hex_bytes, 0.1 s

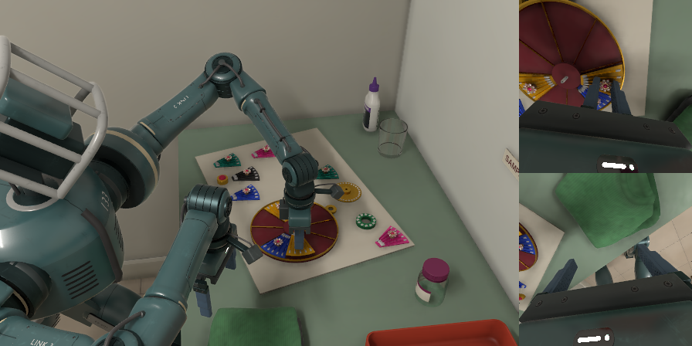R -102 811 684, 0 100 0, -33 0 -94, 110. L 65 918 909, 0 100 0, -5 0 -100, 21. Base. Camera 963, -2 62 79, 100 3 0

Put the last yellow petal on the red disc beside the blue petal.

8008008008008008000008067FF81A800800800D5C800800800
